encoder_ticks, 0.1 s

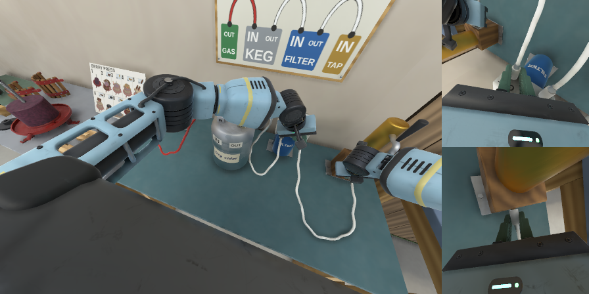R joints 109 35 -120 76 57 -63 55, 637 -360 65, 37 -41 -83, 0 -90 44, 17. L joints 111 2 -101 63 86 -45 -110, 632 -115 194, 35 -46 -82, 1 87 -49, 17. Torso joints 438. Base. Camera 169 28 605, 59 23 -77, 37 -93 0
3291,2446,681,2914,2693,1335,2675,17,3313,2067,903,2768,3021,1538,798,17,438,0,0,2048

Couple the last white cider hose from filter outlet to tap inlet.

3291,2446,680,2916,2691,1333,2678,1,3320,2072,891,2783,3016,1542,808,0,439,0,0,2048
